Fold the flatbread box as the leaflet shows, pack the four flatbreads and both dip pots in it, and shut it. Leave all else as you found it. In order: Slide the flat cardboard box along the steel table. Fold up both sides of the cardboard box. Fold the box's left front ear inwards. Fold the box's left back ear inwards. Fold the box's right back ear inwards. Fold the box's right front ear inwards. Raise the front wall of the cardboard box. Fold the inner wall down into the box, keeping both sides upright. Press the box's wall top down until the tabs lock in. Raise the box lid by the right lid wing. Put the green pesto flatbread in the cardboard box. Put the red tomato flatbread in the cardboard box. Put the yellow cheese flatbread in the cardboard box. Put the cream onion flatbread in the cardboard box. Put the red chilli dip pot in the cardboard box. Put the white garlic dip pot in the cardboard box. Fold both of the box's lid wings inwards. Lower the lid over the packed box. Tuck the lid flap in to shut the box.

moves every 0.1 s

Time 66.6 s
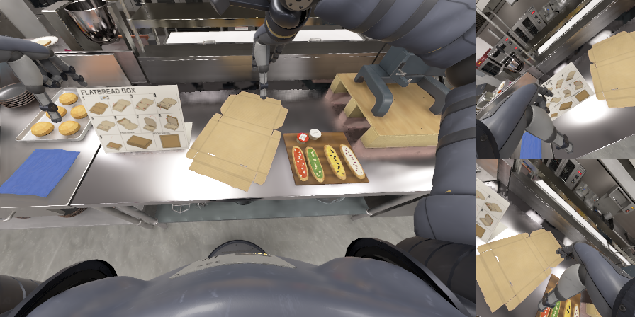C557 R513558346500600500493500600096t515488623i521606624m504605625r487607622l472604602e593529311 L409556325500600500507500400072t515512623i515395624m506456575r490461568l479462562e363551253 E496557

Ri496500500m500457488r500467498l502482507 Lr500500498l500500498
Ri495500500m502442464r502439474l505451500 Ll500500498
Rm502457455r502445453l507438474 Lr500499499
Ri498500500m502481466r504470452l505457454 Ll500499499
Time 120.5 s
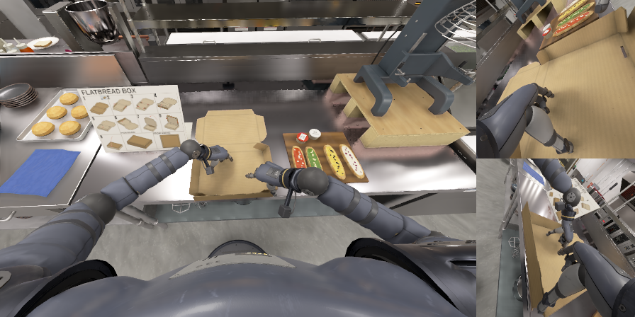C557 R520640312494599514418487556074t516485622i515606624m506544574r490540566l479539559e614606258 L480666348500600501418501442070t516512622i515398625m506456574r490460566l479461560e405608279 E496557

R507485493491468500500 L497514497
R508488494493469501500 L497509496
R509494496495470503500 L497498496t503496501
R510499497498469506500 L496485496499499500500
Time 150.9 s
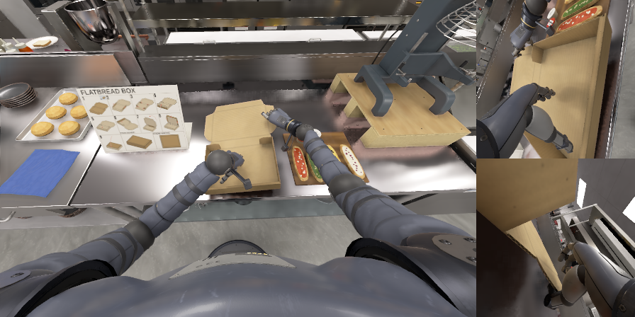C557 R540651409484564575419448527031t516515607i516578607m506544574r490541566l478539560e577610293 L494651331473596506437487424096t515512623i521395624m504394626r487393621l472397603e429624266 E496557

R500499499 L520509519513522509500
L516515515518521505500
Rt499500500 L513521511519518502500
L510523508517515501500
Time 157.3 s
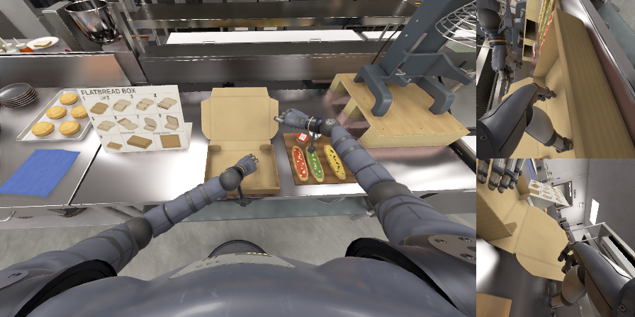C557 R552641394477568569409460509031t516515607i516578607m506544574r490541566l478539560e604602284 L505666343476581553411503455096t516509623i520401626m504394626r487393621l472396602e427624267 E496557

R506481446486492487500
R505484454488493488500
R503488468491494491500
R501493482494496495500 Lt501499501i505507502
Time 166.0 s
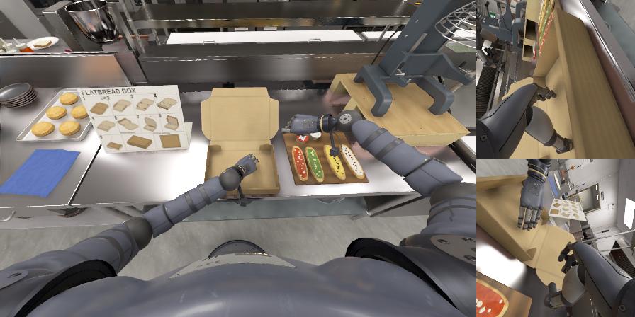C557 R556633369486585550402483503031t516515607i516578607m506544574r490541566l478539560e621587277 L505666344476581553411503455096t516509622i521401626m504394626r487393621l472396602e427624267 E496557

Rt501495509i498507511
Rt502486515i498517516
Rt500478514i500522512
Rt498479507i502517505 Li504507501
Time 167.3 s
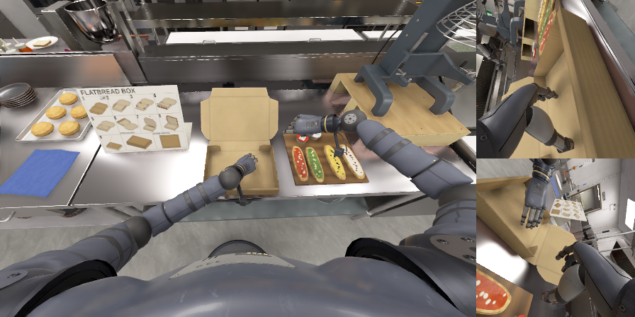C557 R559631366488585551401484502049t515504624i515591626m506544574r490541566l478539560e622585274 L504663342474582551411501454093t518509623i524407628m504394626r487393621l472396602e426623267 E496557

R519488488501499497500t500503500i500496500 L494473497i499498500
R523487486502499497500t500510500i501488500m500500498r500500498l501500498 L491466496i497489498
R525486485502498497500t500503500i500499500m499500500r500499500l501500500 L486462495498501499500i497488497
R526486484501498496500t500499500i500503500m500500501 L480461495496502496500
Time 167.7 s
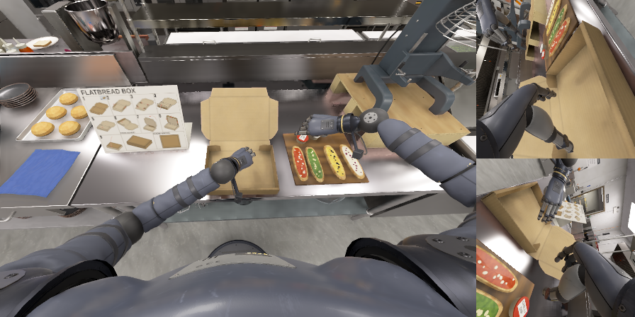C557 R570625361490584553401489500040t515509625i515585626m506544574r490540566l479539559e628578267 L499648341476583550411501455096t516512623i521398625m504394626r487393621l472396602e421621269 E496557

R527485484501498496500m500500501r500500501l500500501 L470459496493503493500i499495498
R527485484501498496500 L462457495490505491500i500498499
R525486484502499496500 L457456494490506491500
R524487485502499496500 L455457493491505492500
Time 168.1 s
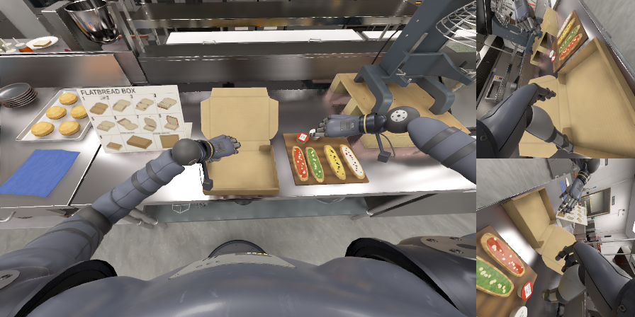C557 R581620354494584554400495498045t515506625i515588626m506544574r490540566l479539560e634566259 L485632338488590541408506460096t516512623i521398625m504394626r487393621l472396602e404612271 E496557

R521488487501499497500 L455460491493505494500
R518490490501499498500 L455462489496505496500
R513493493500499498500 L449463485500506497500
R508496495 L443463481503507498500
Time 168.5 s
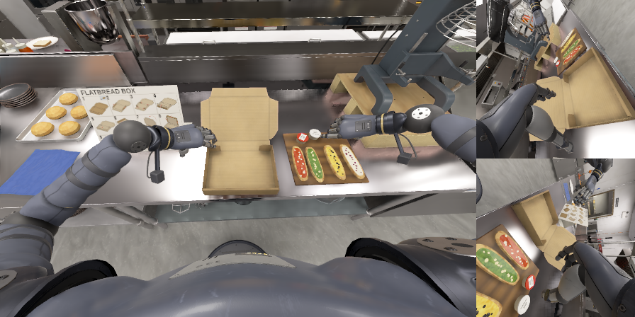C557 R589615349496583555400499496045t515505625i515588626m506544574r490540566l479539560e636556253 L462612332499593538405511470096t515512623i521398626m504394626r487393621l472396602e383597264 E496557

R504498497 L442466478504507497500
R501499499 L445469477505507497500
L457476482504506498500
R501500500501500500500 L472484489503504498500
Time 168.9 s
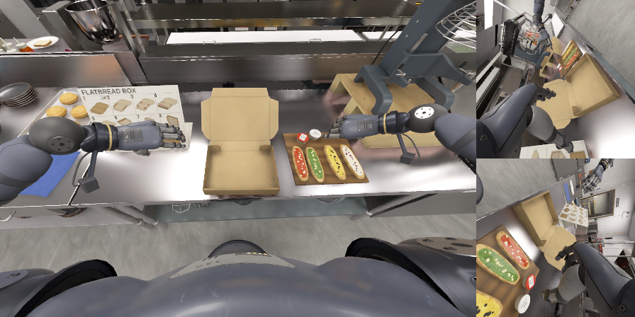C557 R590614349497583556400499496045t515505625i515588626m506544574r490540566l479539560e637555254 L442600324506590544403517480096t515512623i521399626m504394626r487393621l472396602e365573243 E496557

L485492496
hold
L499501501500500500500
hold
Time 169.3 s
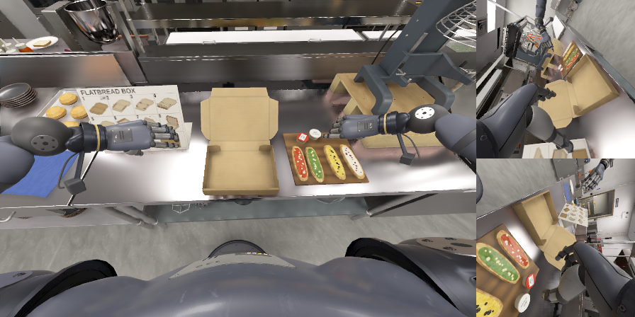C557 R590615349497583556400499496045t515505625i515588626m506544574r490540566l479539560e637555253 L439599323508589544403518481096t515512623i521399626m504394626r487393621l472396602e362566238 E496557

hold
hold
hold
R500501499
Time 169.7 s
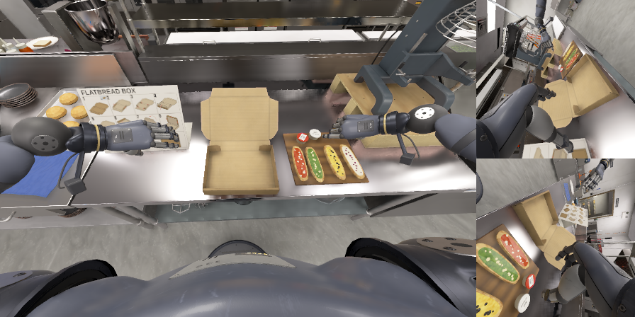C557 R590615349497583556400499496045t515505625i515588626m506544574r490540566l479539560e637555253 L439599323507589545403517481096t515512623i521399626m504394626r487393621l472396602e362566238 E496557

R500500498
hold
R500500499
hold
hold
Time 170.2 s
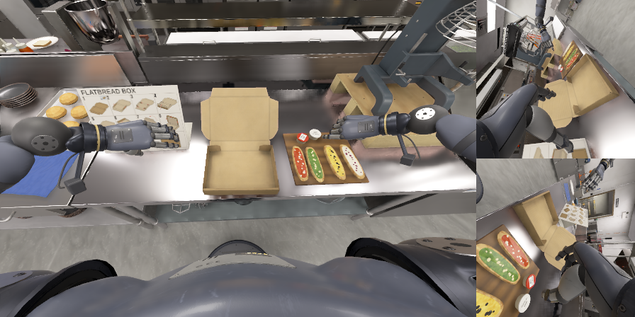C557 R590615348497583556400499496045t515505625i515588626m506544574r490540566l479539560e637554253 L439599323507589545403517481096t515512623i521399626m504394626r487393621l472396602e362566238 E496557

R500501500
R500505500e500505501 L500504500e500504500
R500511500e500512501 L500511500e500510500
R500517500e500517501 L500518500e500515500
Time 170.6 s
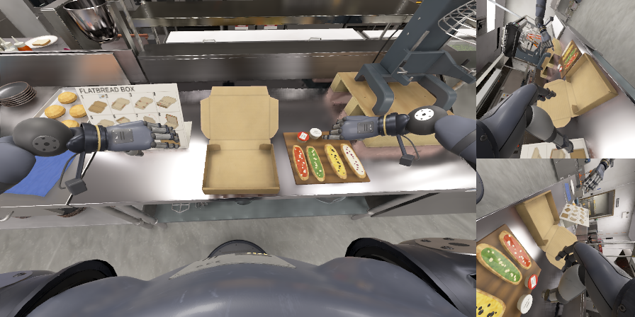C557 R590615348497583556400499496045t515505625i515588626m506544574r490540566l479539560e637553253 L439599323507589545403517481096t515512623i521399626m504394626r487393621l472396602e362566238 E496557

R500522500e500520501 L500523500e500518499
R500521500e500520501 L500522500e500519499
R500519500e500518501 L500519500e500518500
R500516500e500517501 L500516500e500518500
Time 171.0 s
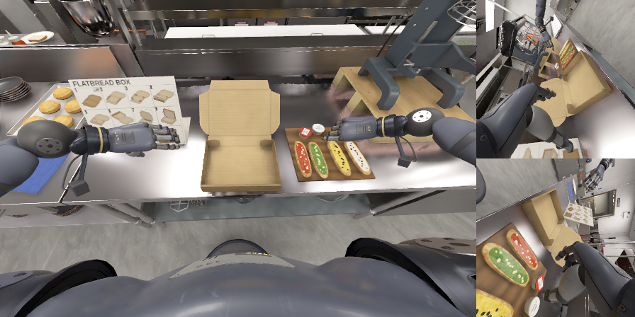C557 R590617348497583556400499496045t515505625i515588626m506544574r490540566l479539560e637554253 L439601323507589545403517481096t515512623i521399626m504394626r487393621l472396602e362565238 E496557

R500515500e500516500 L500516500e500517500
R500517500e500516501 L500516499e500516500
R500517500e500517501 L500517500e500517500
R500515500e500517500 L500516500e500517500
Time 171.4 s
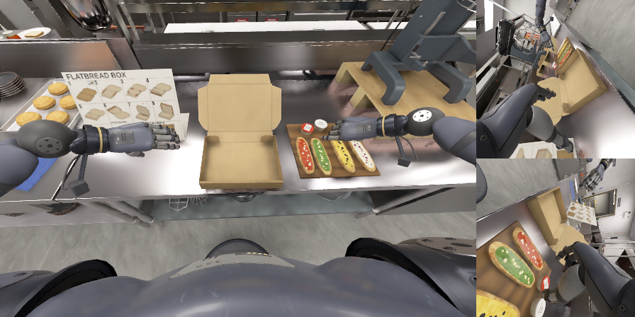C557 R590617349497583556400499496045t515505625i515588626m506544574r490540566l479539560e637554253 L439601323507589545403517481096t515512623i521399626m504394626r487393621l472396602e362566238 E496557

R500516499e500517500 L500516500e500516500
R500515500e500516500 L500516499e500516500
R500517500e500517501 L500517500e500517500
R500517500e500517501 L500517500e500517500
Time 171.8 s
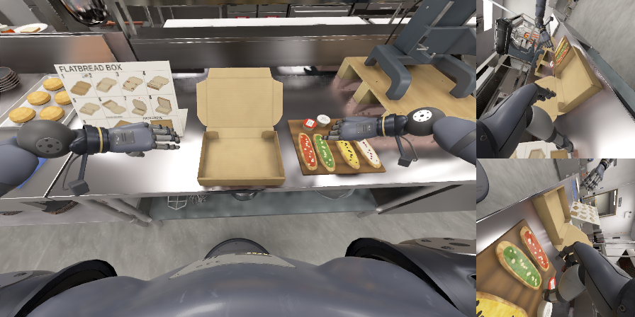C557 R590617349497583556400499496045t515505625i515588626m506544574r490540566l479539560e637554253 L439601323507589545403517481096t515512623i521399626m504394626r487393621l472396602e362566238 E496557

R500517500e500517500 L500516500e500517500
R500516500e500517500 L500516500e500517500
R500514500e500516500 L500514500e500516500
R500509499e500512500 L500509500e499514501
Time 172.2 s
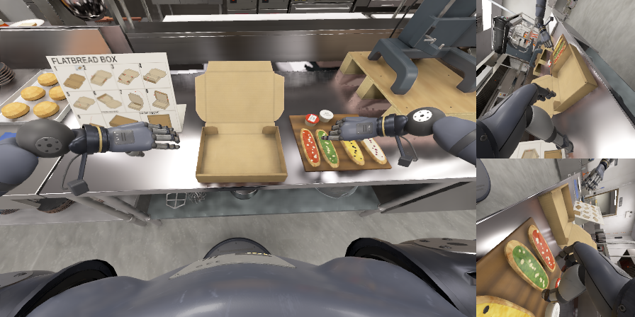C557 R590616348497583556400499496045t515505625i515588626m506544574r490540566l479539560e637554253 L439600323507589545403517481096t515512623i521399626m504394626r487393621l472396602e362566238 E496557

Le499506501
hold
hold
R500501500
hold
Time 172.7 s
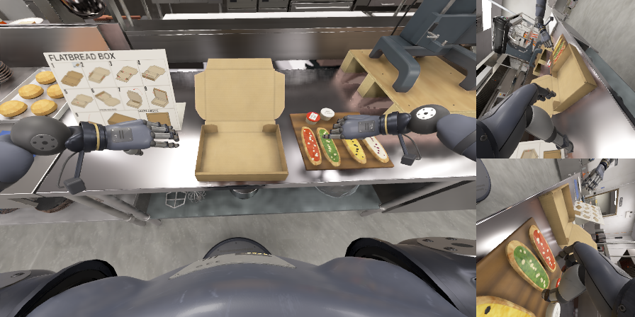C557 R590614348497583556400499496045t515505625i515588626m506544574r490540566l479539560e637553253 L439598323507589545403517481096t515512623i521399626m504394626r487393621l472396602e362566238 E496557

R500505501
R500513500
R500520500
R501523500500500499500
